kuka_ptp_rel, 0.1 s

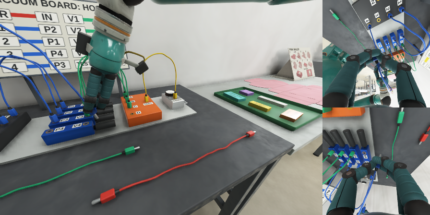R joints 89 22 -69 83 -90 67 52, 432 153 129, -3 44 -90, -91 -38 -16, 0, tips 0 -7 144, 12 -1 143, -12 14 147. L joints 91 109 -87 98 -49 75 -2, 386 440 242, 14 -42 -90, 98 -4 17, 0, tips 0 9 144, 12 2 143, -12 -13 147. Torso joints 484. Base. Head 0 29. Camera 199 1 248, 88 0 -48, 0 -100 0

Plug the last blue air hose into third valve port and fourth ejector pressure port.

R: PTP_REL {A1 -0.12, A2 -1.91, A3 -0.01, A4 -0.82, A5 -2.38, A6 -2.85, A7 3.41}
R: SET_thumb({thumb_x 0.0, thumb_y 1.5, thumb_z -1.5})
R: SET_index({index_x 0.0, index_y -1.0, index_z -1.0})
R: SET_middle({middle_x 0.0, middle_y -1.0, middle_z -1.0})
L: PTP_REL {A1 -3.04, A2 -0.99, A3 -1.97, A4 -2.77, A5 4.57, A6 -3.12, A7 -6.65}
